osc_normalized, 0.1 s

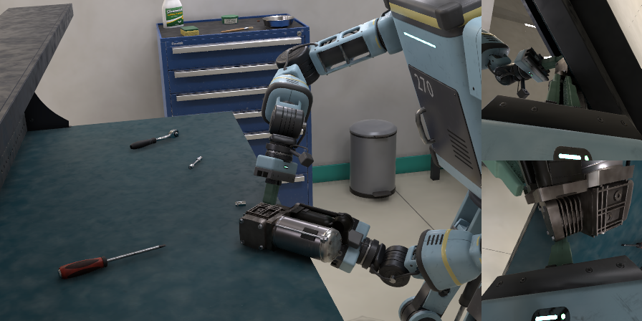R 473 -53 38, 30 29 -91, 62 66 42, 0. L 382 -4 6, 84 -40 37, 55 65 -53, 9. Base. Camera 712 1391 697, -12 -93 -34, -99 14 -5

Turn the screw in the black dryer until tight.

[0.000, 0.000, 0.000, 0.000, 0.000, 0.000, 1.00, 0.001, 0.002, -0.001, 0.156, -0.072, 0.066, 1.00, 0.000, 0.000, 0.000]
